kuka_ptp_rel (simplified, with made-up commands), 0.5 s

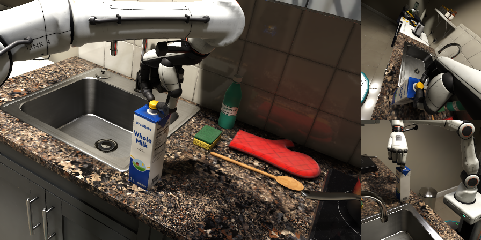R joints 32 12 77 -2 117 -134, 542 -147 1145, 0 1 -100, 42 91 1, 11, tips 24 43 155, 25 87 157, 9 63 95, -14 59 85, -31 58 77. Torso joints 434. Camera -109 -510 1560, 78 35 -51, 48 -86 15

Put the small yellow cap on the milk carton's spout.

PTP_REL {A1 0.03, A2 -0.11, A3 1.34, A4 0.71, A5 -1.42, A6 0.00}
GRIP(0.0)
SET_ring({ring_x 0.1, ring_y -1.0, ring_z -0.3})
